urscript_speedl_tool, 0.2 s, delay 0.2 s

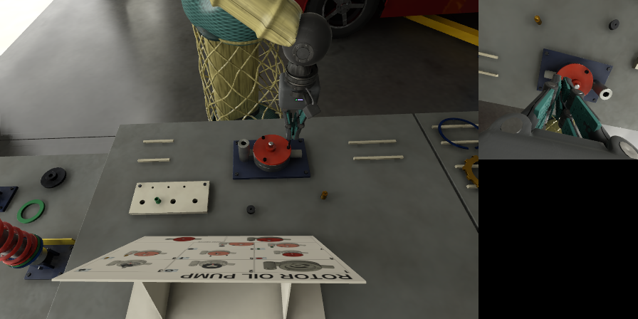R 107 485 444, 0 100 1, -100 0 6, 4. Base. Camera 632, -5 81 59, 100 6 0

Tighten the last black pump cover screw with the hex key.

speedl(in_tool([-0.003, 0.014, 0.000, -0.02, -0.01, 1.29]), a=5)
rq_move(255)
set_base([0.000, 0.000, 0.00])
